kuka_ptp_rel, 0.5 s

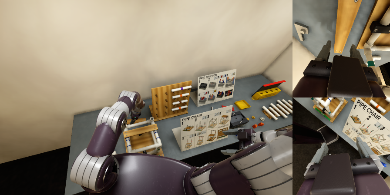R joints 59 22 10 122 -149 -53 25, 265 -354 389, 17 51 -84, 95 -32 0, 94. L joints -8 77 23 54 -31 38 -43, 493 196 77, -8 34 -94, -98 -21 1, 63. Torso joints 878. Base. Camera 17 8 988, 62 8 -78, 13 -99 0

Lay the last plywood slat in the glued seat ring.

R: PTP_REL {A1 0.08, A2 -0.01, A3 0.02, A4 0.03, A5 -0.01, A6 0.01, A7 -0.09}
L: PTP_REL {A1 0.00, A2 11.32, A3 -4.16, A4 -8.76, A5 1.00, A6 1.36, A7 -1.28}
